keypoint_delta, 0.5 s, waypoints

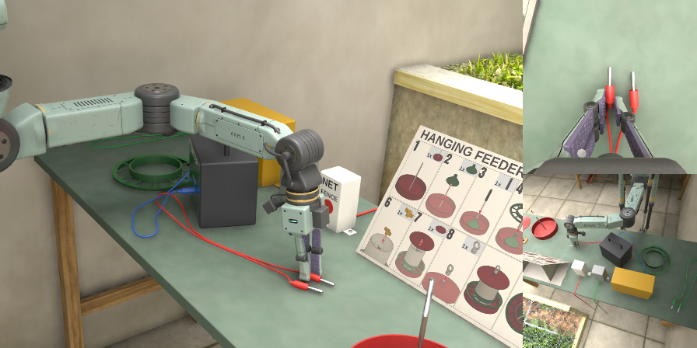R 124 664 1057, 13 99 -8, -52 0 -86, 13. Base. Camera 1465, 2 40 92, 100 -5 0

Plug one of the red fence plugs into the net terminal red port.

R499479505495500488508500511
